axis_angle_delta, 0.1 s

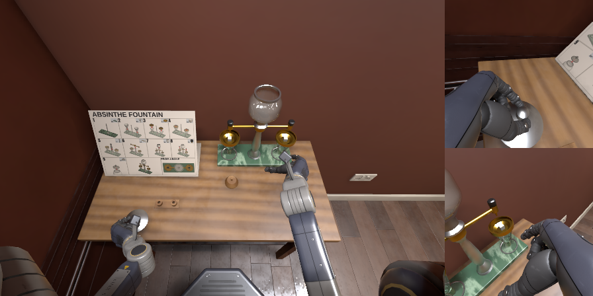R 483 -202 225, 62 35 -70, 48 -88 0, 65, tips 15 -7 124, 15 101 125, 6 44 74, -10 40 66, -21 39 59. L 345 340 47, 70 0 -71, 0 -100 0, 9, tips 15 -29 125, 15 -62 126, 6 -44 74, -10 -40 66, -22 -39 60. Base. Head 0 54. Camera 104 1 834, 59 0 -81, 0 -100 0

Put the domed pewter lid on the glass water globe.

right position: -0.4 0.3 -0.2; rotation: 0.30 0.69 0.66 0.2; gripper: 6.5; thumb: 0.0 0.0 0.0; index: 0.0 0.0 0.0; middle: 0.0 0.0 -0.1; ring: 0.0 0.0 0.0; little: 0.0 0.0 0.0
left position: 0.0 0.0 0.0; rotation: -0.57 0.81 0.14 0.1; gripper: 0.0; thumb: 0.2 -2.1 -0.8; index: 0.4 2.1 -0.9; middle: 0.0 0.0 -0.3; ring: 0.0 0.0 -0.3; little: 0.1 0.0 -0.3
base: 0.0 0.0 0.0
head: 0.1 0.0
